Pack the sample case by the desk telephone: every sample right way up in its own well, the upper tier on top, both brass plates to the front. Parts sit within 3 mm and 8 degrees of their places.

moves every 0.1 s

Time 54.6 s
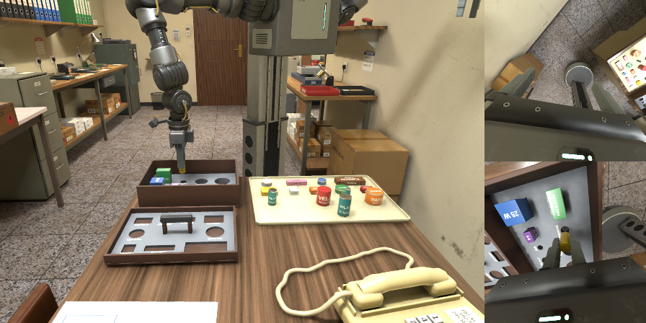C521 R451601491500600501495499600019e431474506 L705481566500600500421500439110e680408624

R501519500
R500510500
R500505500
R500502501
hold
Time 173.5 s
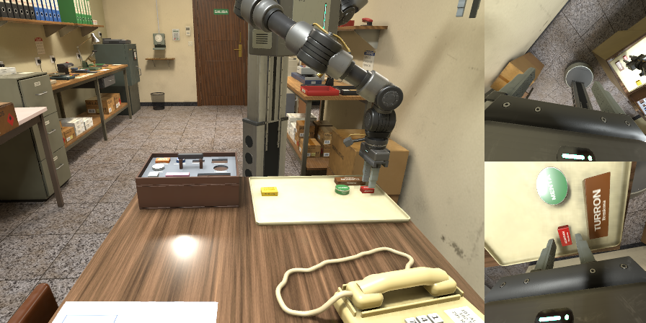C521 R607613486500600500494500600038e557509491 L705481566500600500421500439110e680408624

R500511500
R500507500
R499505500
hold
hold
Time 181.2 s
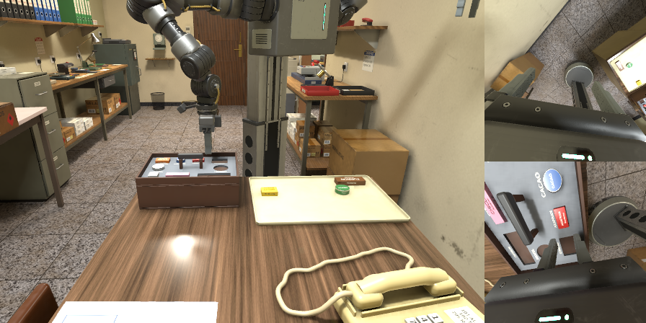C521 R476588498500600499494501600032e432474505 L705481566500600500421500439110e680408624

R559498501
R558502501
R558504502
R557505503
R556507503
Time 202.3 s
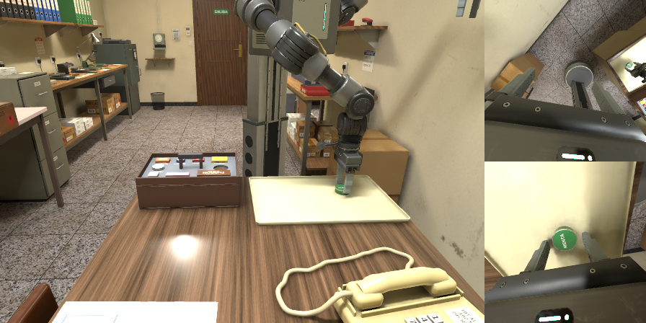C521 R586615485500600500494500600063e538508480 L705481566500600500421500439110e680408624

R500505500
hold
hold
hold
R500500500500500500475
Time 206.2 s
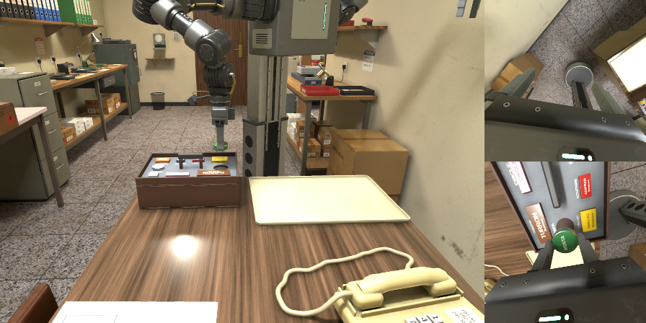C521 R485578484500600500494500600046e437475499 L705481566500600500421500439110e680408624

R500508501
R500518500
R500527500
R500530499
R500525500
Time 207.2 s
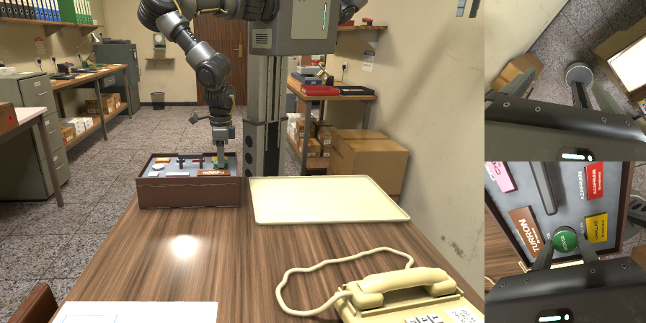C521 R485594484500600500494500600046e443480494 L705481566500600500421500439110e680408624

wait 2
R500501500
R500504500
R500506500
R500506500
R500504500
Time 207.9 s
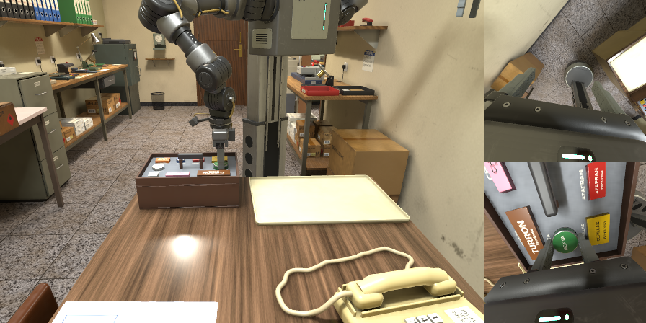C521 R485596484500600500494500600046e444481493 L705481566500600500421500439110e680408624

hold
hold
R500500501
hold
R500500500500500500510
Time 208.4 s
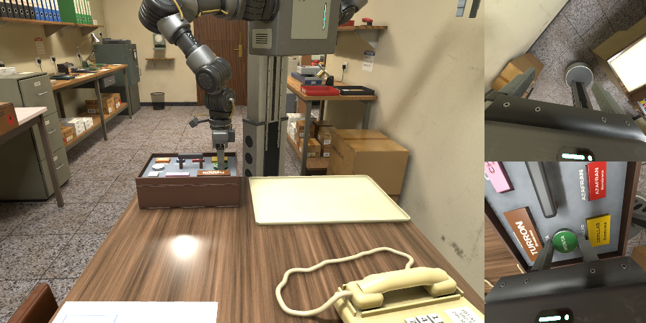C521 R485596484500600500494500600046e444481493 L705481566500600500421500439110e680408624

R500500500500500500509
hold
hold
R500499500
R500492500
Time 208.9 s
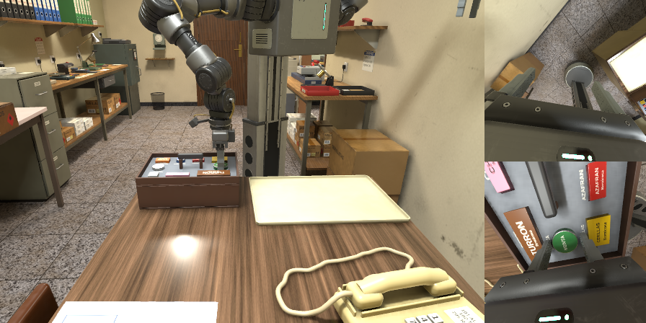C521 R485596484500600500494500600055e444481493 L705481566500600500421500439110e680408624

R500482501
R500471508
R499463516500500500515
R499459522
R498458526
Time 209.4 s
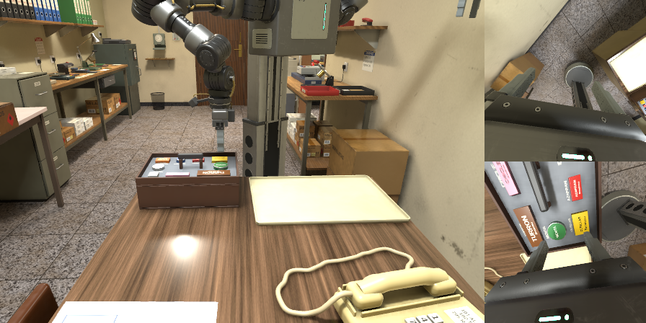C521 R485581489500600500494500600070e436475500 L705481566500600500421500439110e680408624

R498460527e481492523
R499465525e485497521
R499473520
R499482513
R499490508
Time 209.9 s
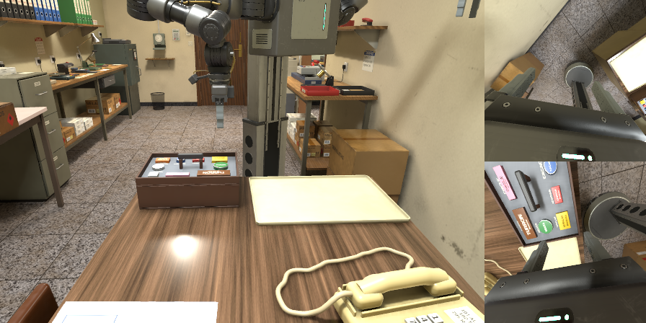C521 R484565500500600499494501600070e429473509 L705481566500600500421500439110e680408624

R501494504
hold
R500500501
R500500501
hold
hold
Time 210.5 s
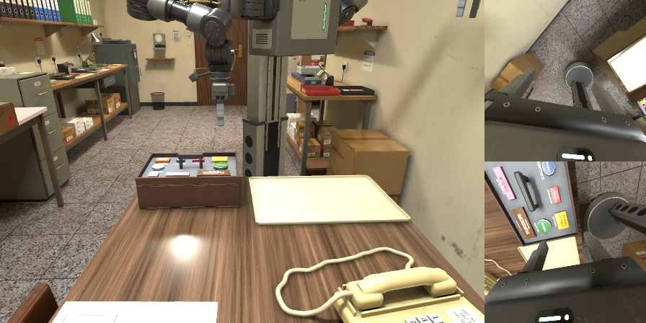C521 R484564501500600500494500600070e429473509 L705481566500600500421500439110e680408624

R500500500
hold
hold
hold
hold
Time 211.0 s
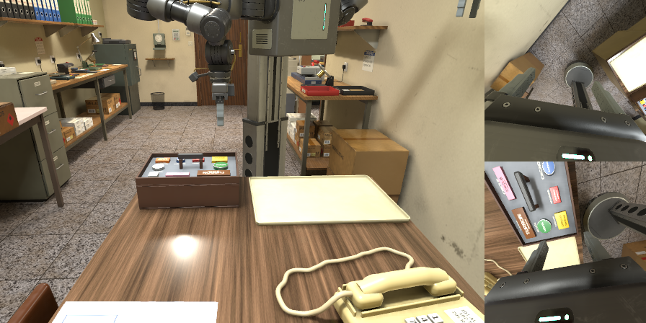C521 R484564501500600500494500600070e429473509 L705481566500600500421500439110e680408624

hold
hold
hold
hold
hold
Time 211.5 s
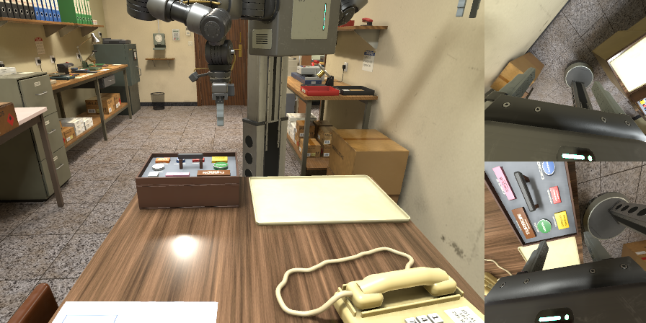C521 R484564501500600500494500600070e429473509 L705481566500600500421500439110e680408624

done
